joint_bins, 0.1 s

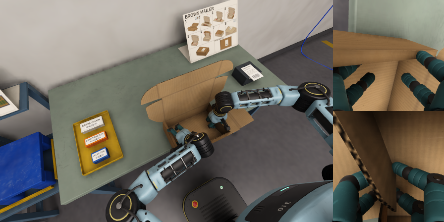R joints 79 33 -93 97 78 -86 -17, 459 -116 818, 0 -7 -100, 12 99 -7, 0, tips 18 -3 128, 19 11 127, -19 2 129, -19 -11 131. L joints 69 39 -86 123 35 -93 -88, 474 111 869, 58 11 -81, 80 14 59, 61, tips 18 44 130, 19 -33 131, -19 -28 130, -19 27 130. Torso joints 643. Base. Camera 256 255 1561, 46 -20 -87, -45 -89 -3

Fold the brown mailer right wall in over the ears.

127 128 128 127 127 129 128 0 128 128 128 128 128 128 128 128 128 128 128 128 128 128 128 127 128 128 128 110 128 128 128 128 127 128 128 122 128 128 134 128 128 128 128 128
